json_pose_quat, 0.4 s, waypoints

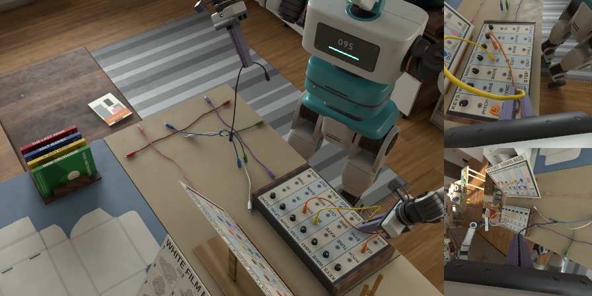R 368 -197 413, 19 63 -75, -20 -73 -66, 2. L 425 293 78, -3 -50 -87, -100 6 0, 11. Base. Camera 1320 452 1325, -53 -41 -75, -62 79 0
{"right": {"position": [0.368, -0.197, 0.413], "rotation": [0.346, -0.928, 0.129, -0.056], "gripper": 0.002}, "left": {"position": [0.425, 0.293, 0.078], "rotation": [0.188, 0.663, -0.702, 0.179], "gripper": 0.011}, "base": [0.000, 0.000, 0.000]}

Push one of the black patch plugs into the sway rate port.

{"right": {"position": [0.368, -0.197, 0.412], "gripper": 0.000}, "left": {"position": [0.425, 0.293, 0.077], "rotation": [0.187, 0.663, -0.702, 0.178], "gripper": 0.000}}
